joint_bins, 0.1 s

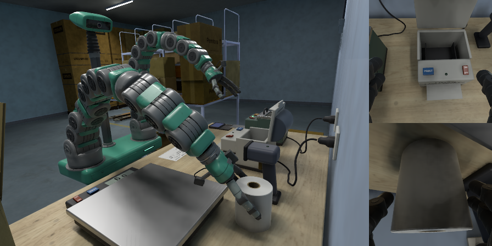R joints 3 17 8 13 23 16 -147, 887 -282 69, 57 29 -77, -45 90 0, 98, tips 0 -58 147, 12 57 148, -12 57 148. L joints -7 2 0 25 1 11 89, 679 128 276, 69 -10 -72, -14 -99 0, 122, tips 0 70 145, 12 -69 147, -12 -69 147. Camera 1009 -758 398, -53 81 -25, 85 53 -5

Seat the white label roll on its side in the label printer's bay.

128 128 128 128 128 128 128 216 128 128 128 128 128 128 128 128 128 128 128 128 128 128 128 128 246 128 128 128 128 128 128 128 128 128
